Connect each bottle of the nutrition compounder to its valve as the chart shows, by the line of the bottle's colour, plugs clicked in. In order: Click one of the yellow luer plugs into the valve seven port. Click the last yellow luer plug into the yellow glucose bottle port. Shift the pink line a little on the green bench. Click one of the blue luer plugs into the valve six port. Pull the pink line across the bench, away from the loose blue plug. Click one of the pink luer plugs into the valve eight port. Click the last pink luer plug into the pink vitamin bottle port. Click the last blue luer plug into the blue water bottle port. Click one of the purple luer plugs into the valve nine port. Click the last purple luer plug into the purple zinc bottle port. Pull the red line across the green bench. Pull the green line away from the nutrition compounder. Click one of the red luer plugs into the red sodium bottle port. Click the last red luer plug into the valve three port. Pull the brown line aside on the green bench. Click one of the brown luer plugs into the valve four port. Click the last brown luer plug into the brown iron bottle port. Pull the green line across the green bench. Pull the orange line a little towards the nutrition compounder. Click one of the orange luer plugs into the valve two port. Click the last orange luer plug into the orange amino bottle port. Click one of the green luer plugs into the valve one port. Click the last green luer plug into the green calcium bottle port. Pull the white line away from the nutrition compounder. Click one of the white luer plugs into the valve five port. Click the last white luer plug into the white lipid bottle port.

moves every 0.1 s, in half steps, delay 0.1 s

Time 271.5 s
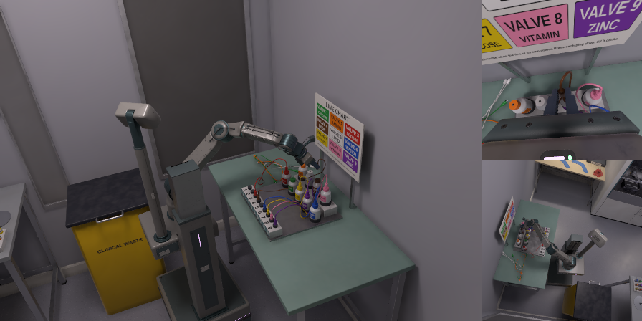C532 R572773652565573524533501406013e457727682

R501544497
R499526503
R499510503
hold
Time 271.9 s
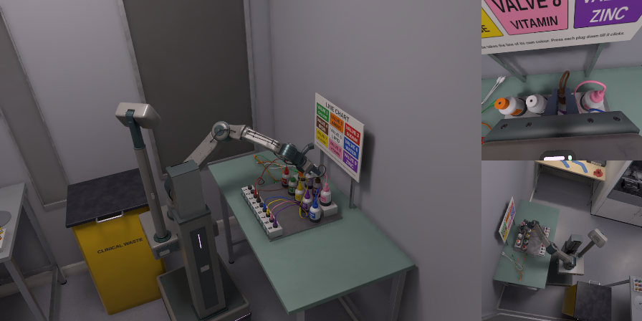C532 R573779652566571524534500406013e458727682

hold
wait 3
R497504497
R494508494e501504504
R494512496
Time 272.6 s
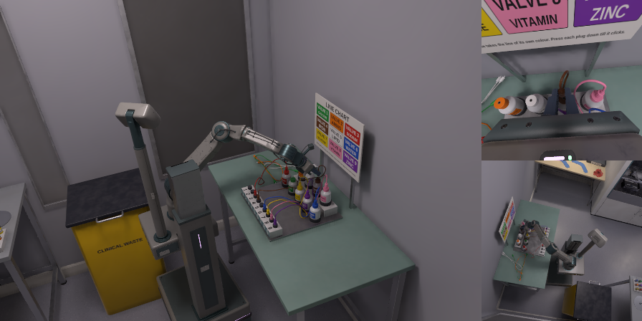C532 R572779651566571524534500406013e458727682

R497514499
R500518500
R499522498
R500518500
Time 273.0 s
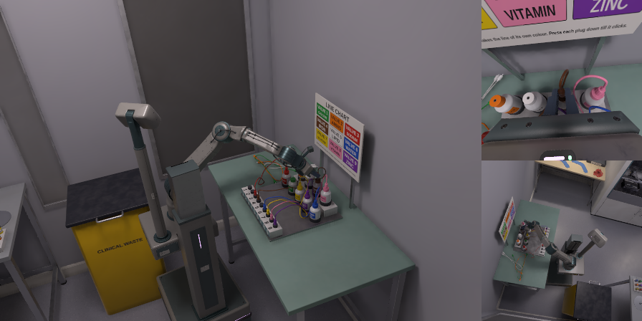C532 R572782651566571524534500406013e458728682

hold
hold
hold
R500520500
R498528501
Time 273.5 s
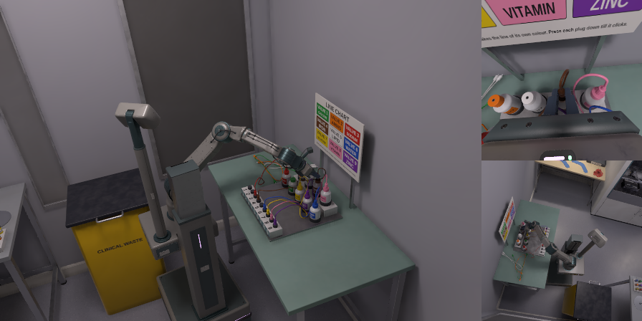C532 R572783651567570524534500406013e458728682

R498530501
hold
hold
R500508500
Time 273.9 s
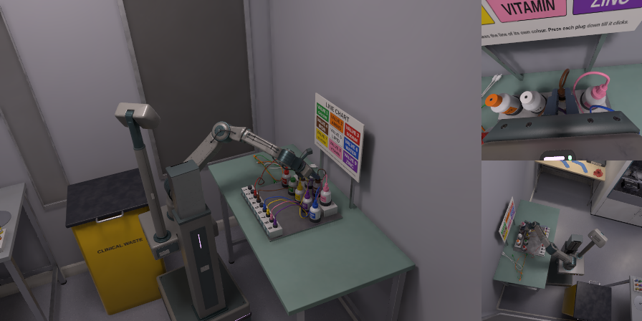C532 R572784651568569524534500406013e458728682

R500500500
R498496501
hold
hold
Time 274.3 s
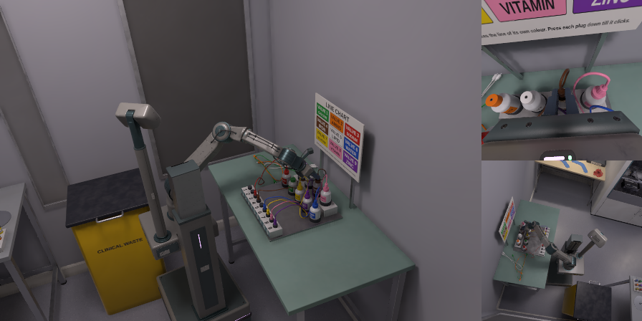C532 R572784651566571524534500406013e458728682

R498496501500500500516
hold
hold
hold
R495496497
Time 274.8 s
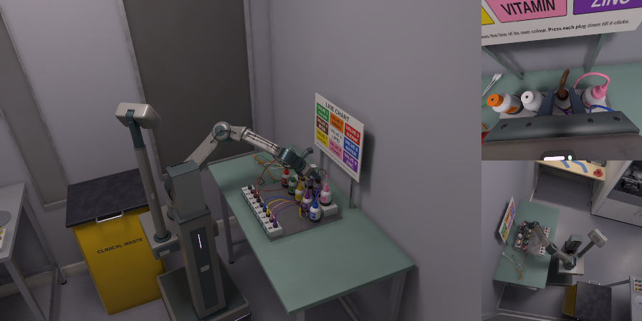C532 R572784651566571524534500406029e458728682

R487486494
R473472490
R461458486
R453446493497494503497
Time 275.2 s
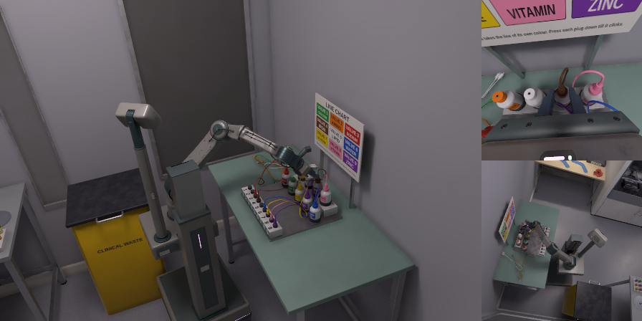C532 R568780649566571524534500406029e456726682

R449438507489486510500e467472507
R451442529484478514500
R451452555482474517500
R450466572482470517500
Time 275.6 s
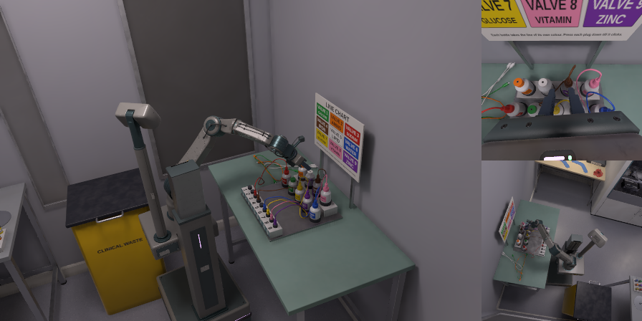C532 R558768652559577525544495410026e449719683

R447480581482468515500
R446490590486466513500e464488531
R445498593487464513500e465490533
R444506597487464511500
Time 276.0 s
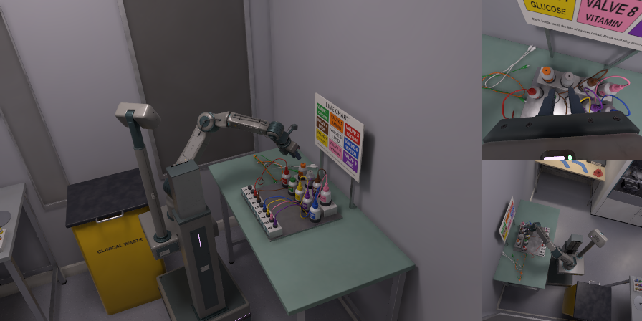C532 R547764669545585527564491424026e441716688

R445512599489464510500
R443516600491464510500
R446520596490464508500e467494526
R446524596490464508500e468498530
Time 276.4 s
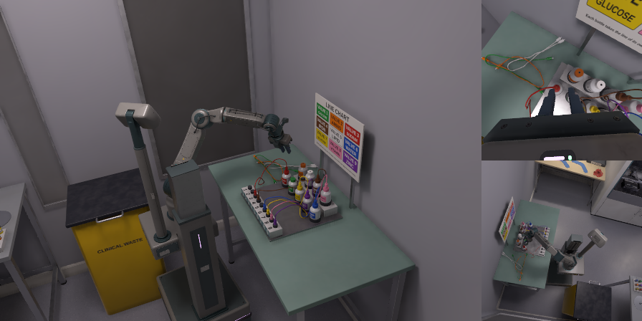C532 R534767692530590530584490446026e431713695

R447528598490464508500e470500529
R448532596491464505500e471500527
R447534594491464505500
R448536596491464503500
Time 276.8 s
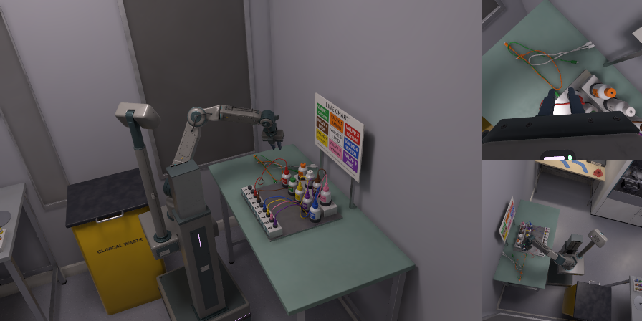C532 R525773710520593530594490467026e426713700

R451538593491464503500
R451540593491466503500
R452542590491466503500e484516539
R453544592490466501500
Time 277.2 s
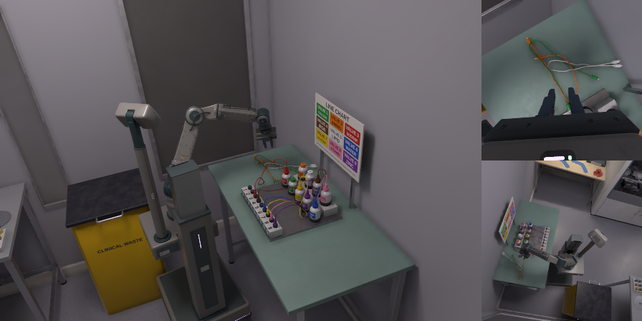C532 R514782731510596527600491495026e421715707

R455548591487466500500
R456550589487466500500
R459552586485466501500
R463554584484468501500e495542553
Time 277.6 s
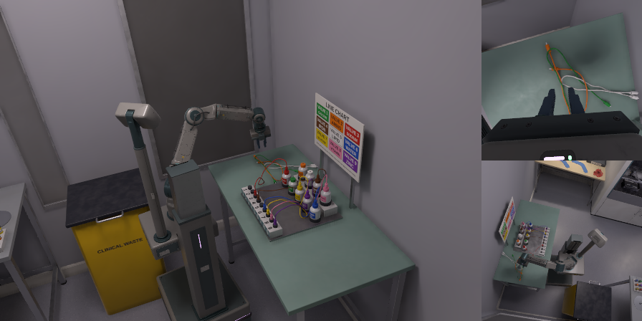C532 R506791748504598520598492518026e419718714

R464560582481468500500e495550559
R469558570479472501500e498552556
R479550549477480501500
R490540527482488502500
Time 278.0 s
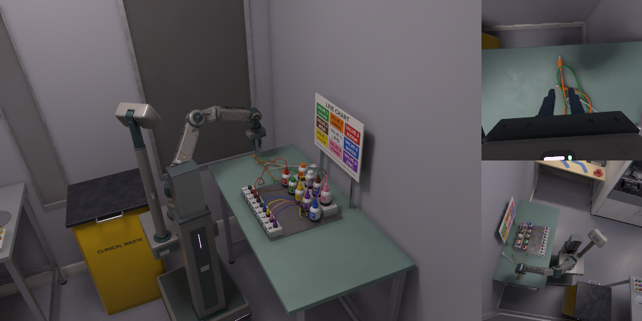C532 R499803764501600506592497539026e418728725

R496534512490494501500
R499524503
R500516500
R500508500
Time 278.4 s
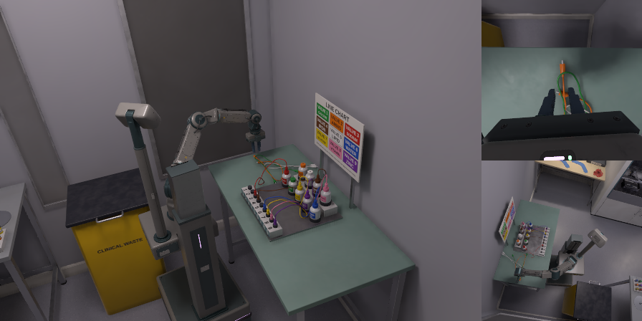C532 R498809766500600499591501542026e419734730

hold
hold
R500500500
hold
R501512497500498500500
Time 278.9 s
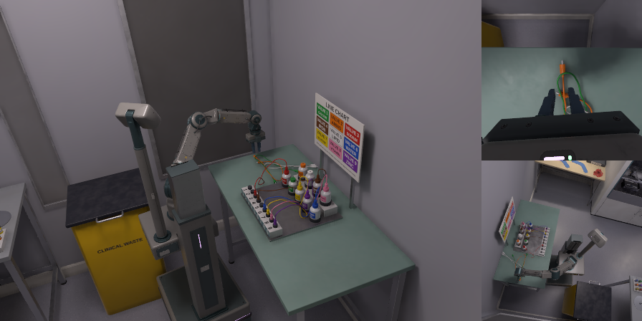C532 R498810766500600500591500542026e419734730

R502534493500496500500
R501552489500494500500
R500558487500492500500
R501550489e501514510
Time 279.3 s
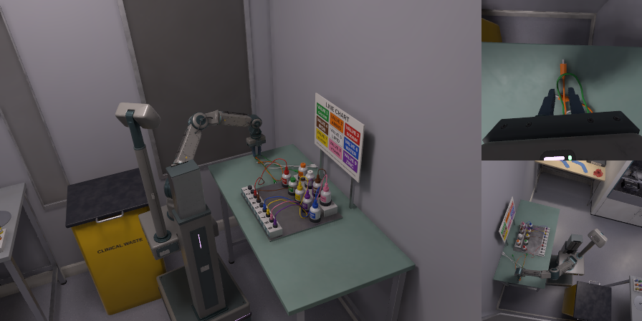C532 R498817765500600500589500545026e420735731

R501538496
R498526501
R500518500
R500512500
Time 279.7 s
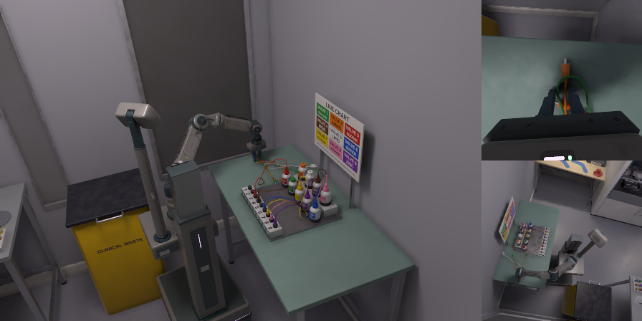C532 R498825764500600500588501547026e421738733

hold
hold
R500504500500500500475
R498502501
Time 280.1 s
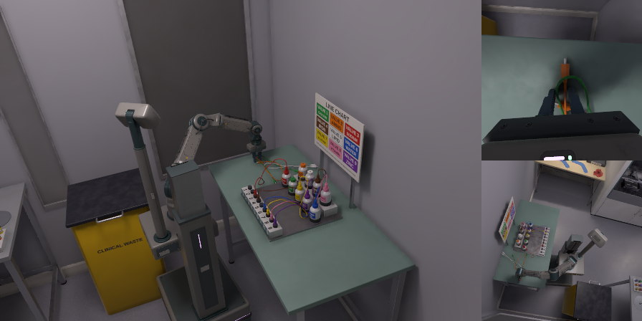C532 R498826764500600500588500547023e421738733

R497502499
R497500499
hold
hold
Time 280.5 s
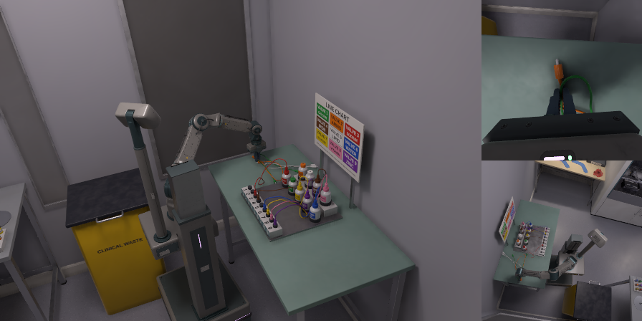C532 R499826764500600500588500547006e421738733

hold
hold
R500498500
hold
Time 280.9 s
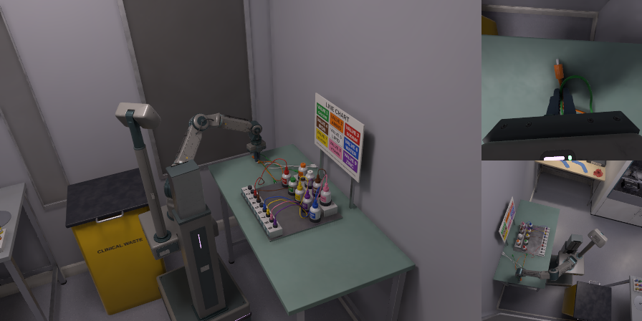C532 R498826764500600500588500547006e421738733

hold
hold
hold
R494480502500494500500
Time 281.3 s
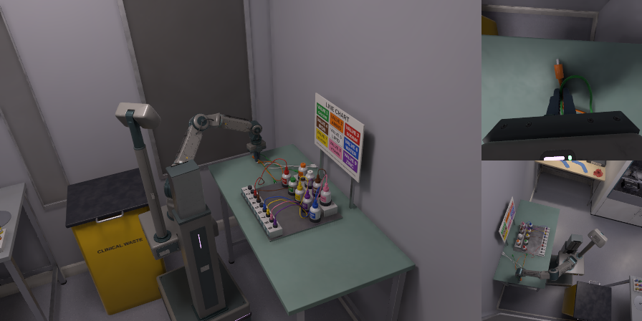C532 R498825764500600500588500547006e421738733

R485460505500490500500
R467438509500484500500
R449430511500480500500
R427436510500478500500e442452478
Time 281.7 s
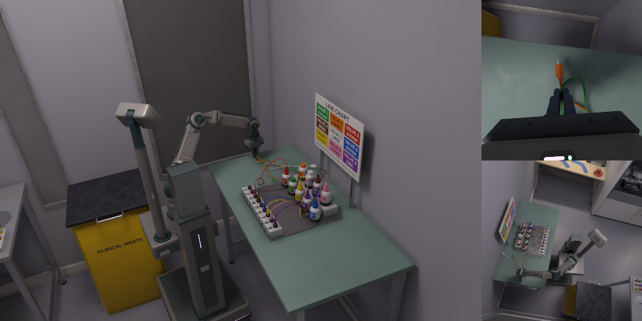C532 R494816765500600500584500554006e418734731

R413450504498476501500e432452474
R404464499498476501500e430450467
R403474488499478503500e435450459
R404488473501478502500e439450451
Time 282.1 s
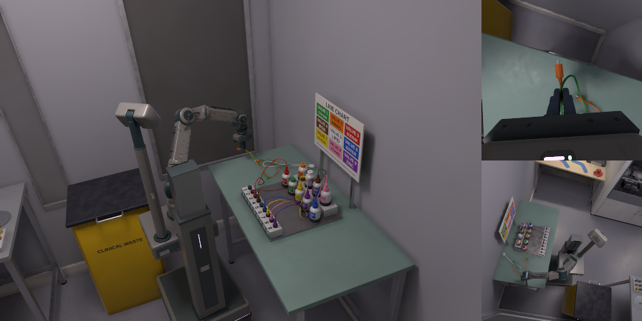C532 R476807766501600500574500567006e404723725

R407500464500478500500
R407506457498478501500
R409506457498478501500
R422506463499482503500
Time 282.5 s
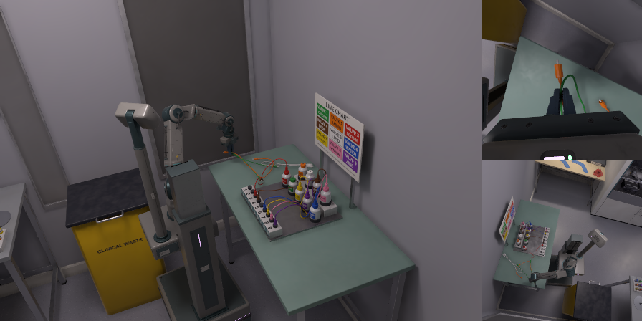C532 R457807758501600500563500578006e392713713

R440504472501486502500
R468504486498492501500
hold
R500500500
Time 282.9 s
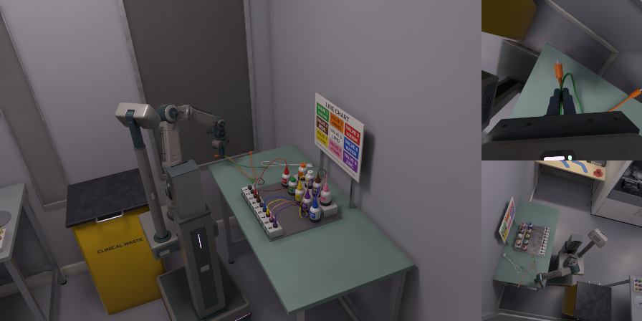C532 R446807754500600500556500583006e388707703

hold
hold
hold
R495504485500502500500e493496492
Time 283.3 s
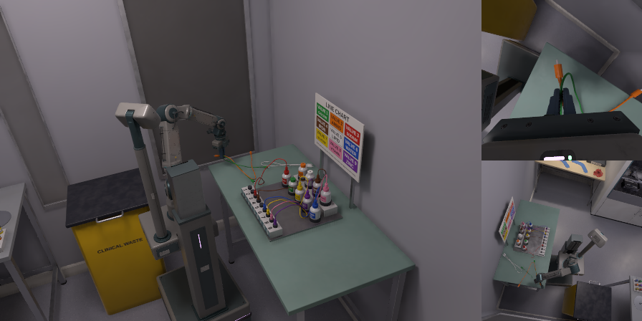C532 R446807754500600499556501583006e388707703

R489512468500508500500e492490482
R481522449500512500500e494486470
R480534441500516500500e496486470
R482552453500518500500e496498493
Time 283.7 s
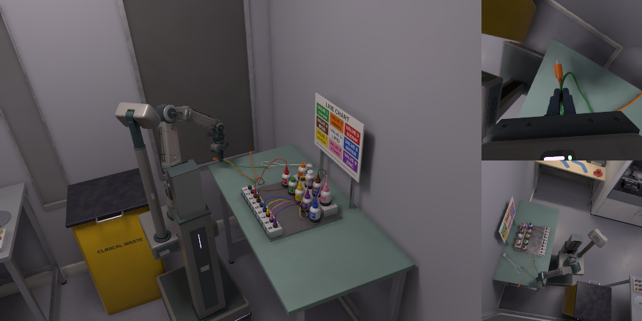C532 R444811746500600500561500579005e386705700

R487564473500518500500e498512524
R491564492500516500500e499520540
R496552501500514500500
R499530503
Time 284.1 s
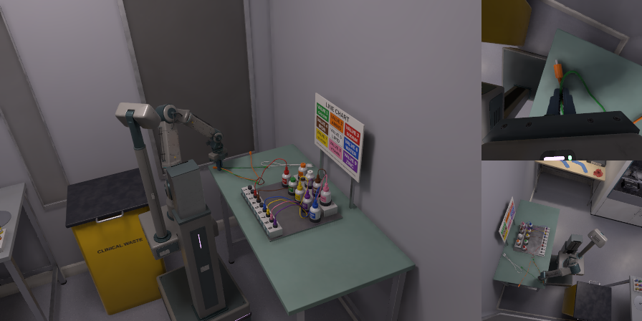C532 R441823742500600500570500571006e386706702

hold
hold
R500500500500500500523
hold
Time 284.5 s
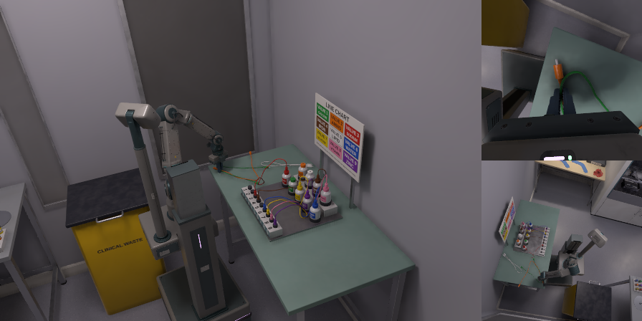C532 R441826742500600500572500570009e386708705

hold
hold
R500498500
R500486500
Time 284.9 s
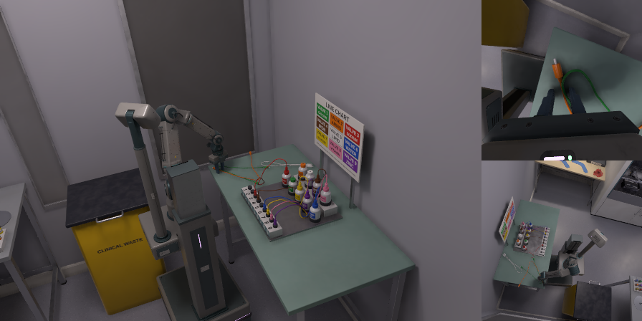C532 R441826742500600500572500569029e386708705

R501472502
R500450500
R500436500499498498492
R500432500499492490500
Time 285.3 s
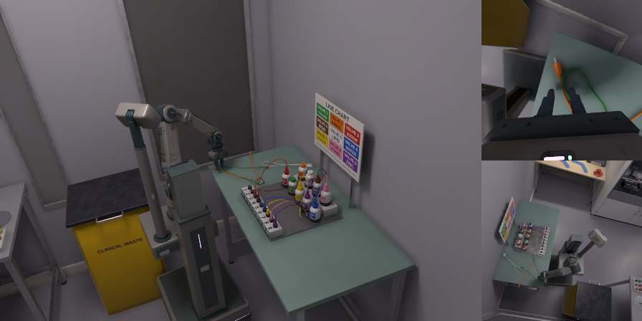C532 R441818742501600500572500570026e385706701

R501440502497484480500e477480444
R502450506497478472500
R504458507498476469500
R510466509498474469500
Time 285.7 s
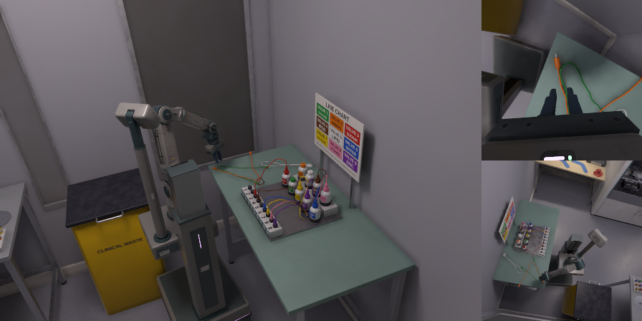C532 R441806743516599499562490578021e382702689

R514472510498474469500
R518480515498474469500
R522484516498474469500
R527490518497472472500
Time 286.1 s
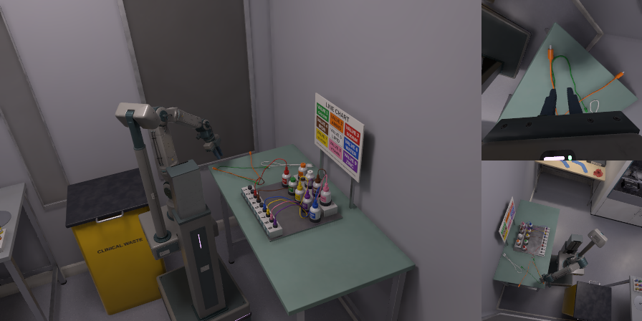C532 R445801745537593503543480588021e378700683

R532494521497472472500e465512522
R540500524497470473500e469514532
R543504528497468473500
R550508529498468475500
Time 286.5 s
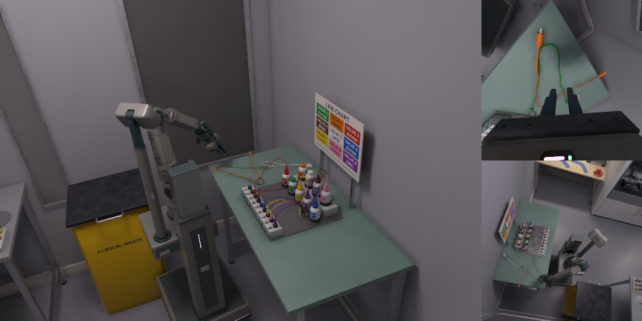C532 R452800750553584511520476595021e372702687

R555512530499468477500
R558516533499466479500
R560516533500464481500
R560516533501464483500
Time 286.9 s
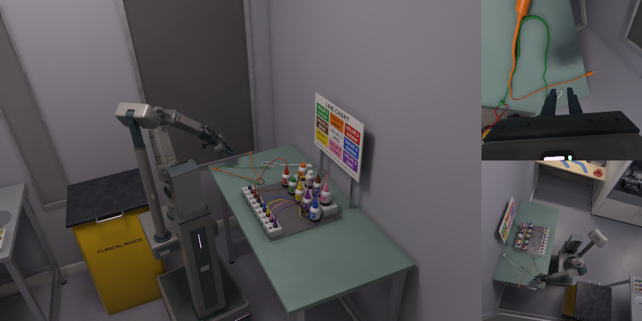C532 R465803757562574525489477597021e373706698

R560516533501464485500
R556516529502462487500
R553514526502462487500
R548510522501462489500
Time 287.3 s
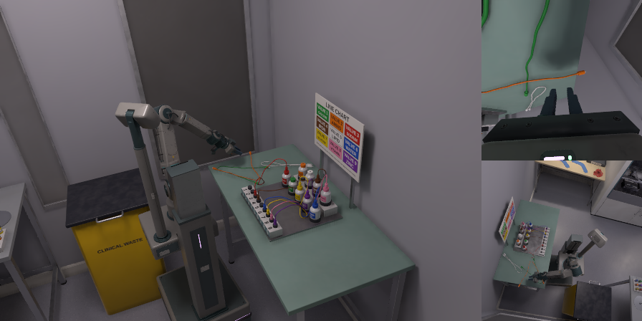C532 R475806762561569539465479591021e380708704

R543508521499460490500
R537504517499460492500
R530502513499460492500
R525500511497460492500
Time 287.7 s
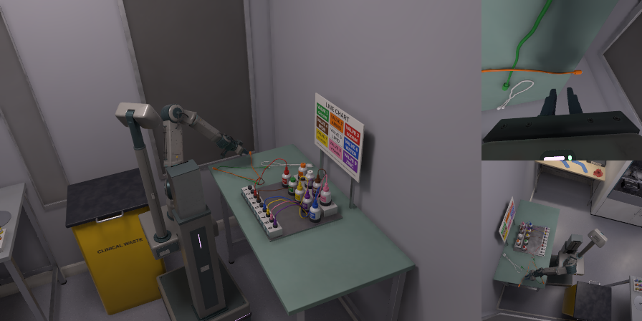C532 R484808766553565555440483578021e392709707

R522500509497462492500
R517498507497462492500
R512498504496460493500
R510496503496460495500
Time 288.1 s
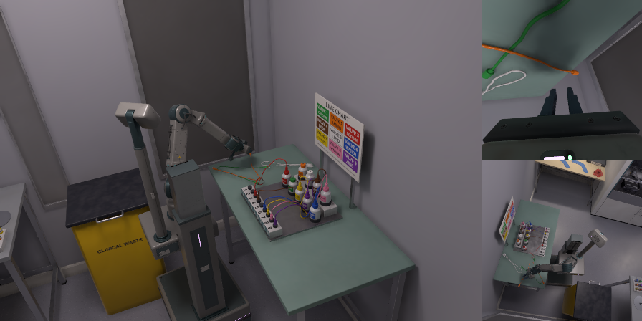C532 R488807768540564566420489559021e402710708

R509496501496462495500
R506498500494462496500
R503500501494460496500
R503500501494460496500
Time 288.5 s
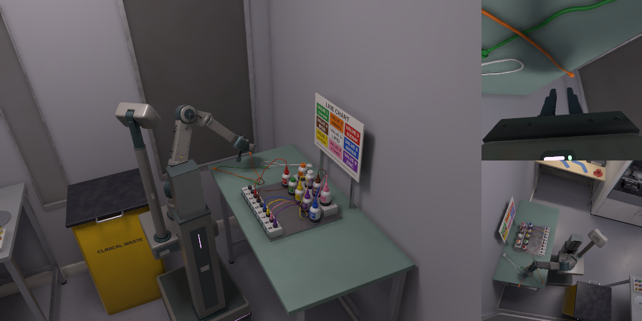C532 R489807768523565572406494535021e409712708

R502500499494460496500
R501500497494462496500
R499502498494462496500
R500504500494464496500
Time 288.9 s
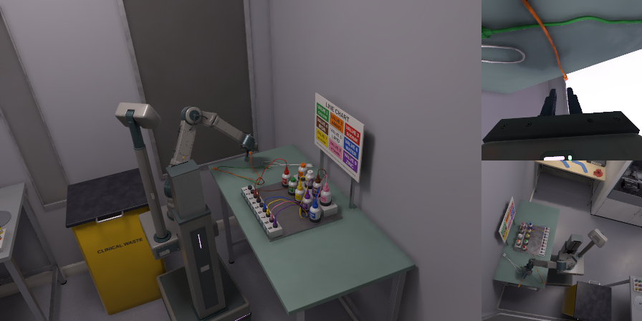C532 R490807768504568573400498507021e416715711

R500508500495470497500
R500516500496482499500
R498522501
R500520500
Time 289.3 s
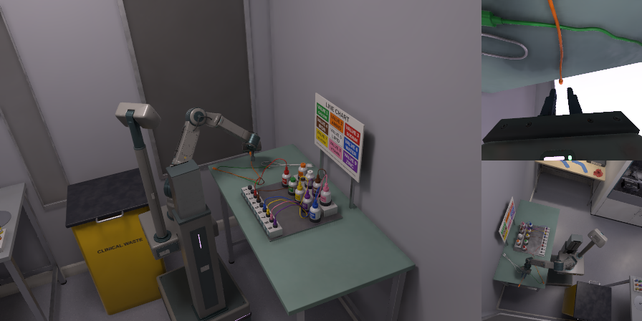C532 R489810768492571570401500489021e421719713

R500514500
hold
R500502500
hold
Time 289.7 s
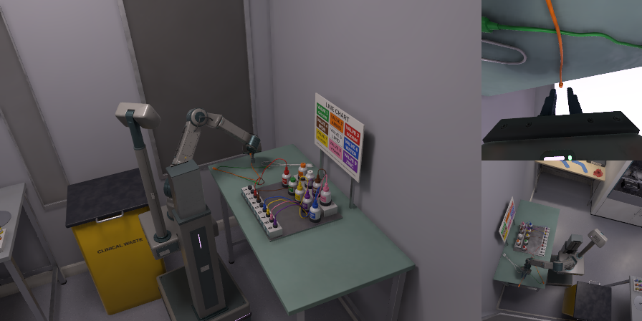C532 R489812768492571570401500489021e422720715

hold
R496514520
R495530542500502500500
R493540553
R493536549502504499500
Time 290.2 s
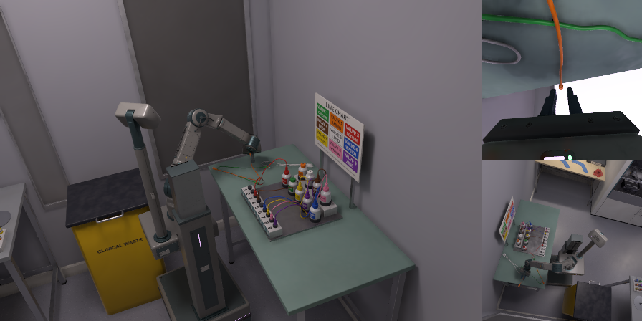C532 R489816774493571570400500490021e423722717

R497530528
R498528511
R500522500
R500516500
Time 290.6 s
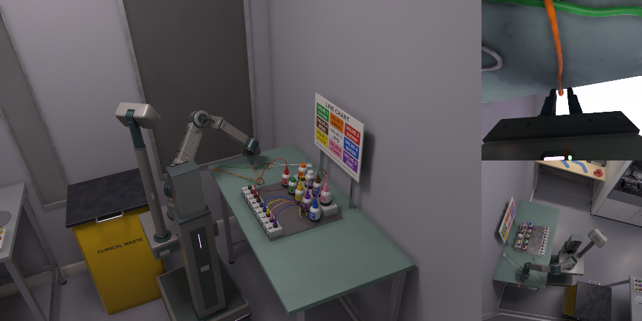C532 R488823779494570571400500492021e424727722

R500508500
hold
R500504500498500501500
hold
hold
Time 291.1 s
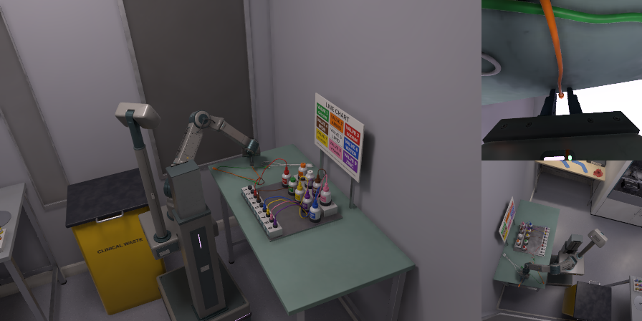C532 R488824779494570571400500491020e424727722

R500502500500500500480
hold
hold
hold
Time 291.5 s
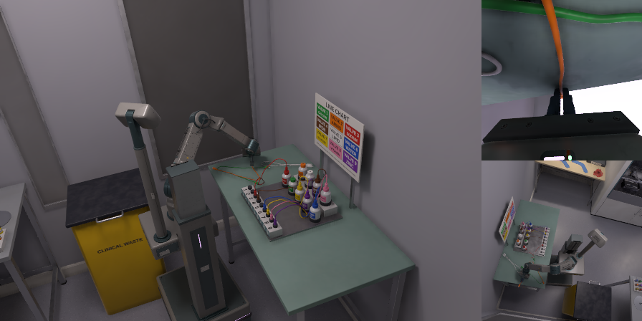C532 R488824779494570571400500492003e424728722

hold
hold
R503498495498506501500
R507494489498514501500
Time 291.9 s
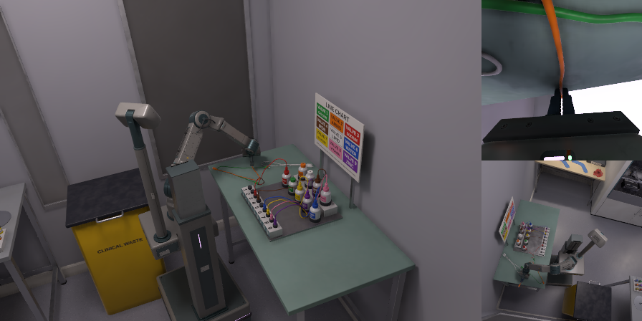C532 R488824779494570571400500492003e424727722

R515486482500524500500
R521482480500530500500
R523484480500534500500
R523486482500536500500
